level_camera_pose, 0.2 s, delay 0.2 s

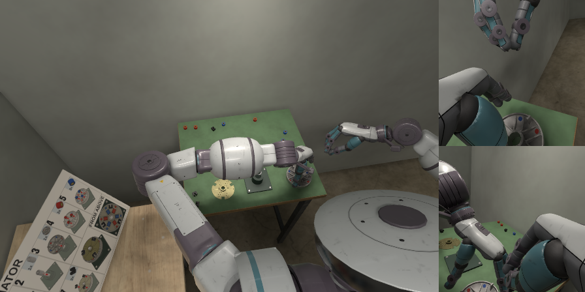R 433 844 584, -49 86 -15, -70 -28 66, 0, tips 21 51 153, 30 65 154, 6 63 154. L 348 959 555, 20 97 -13, -57 1 -82, 119, tips 22 14 152, 30 -129 154, 6 -130 155. Base. Camera 1029, 0 81 58, 100 0 0
R608711396451586485430472566000t500500500i500500500m500500500 L587740389520597487443501418119t500500500i500500500m500500500 B500500500

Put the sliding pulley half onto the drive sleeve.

Rt501502500i500497499m501499500 L587746389521597486444500417119t500500501i500499500
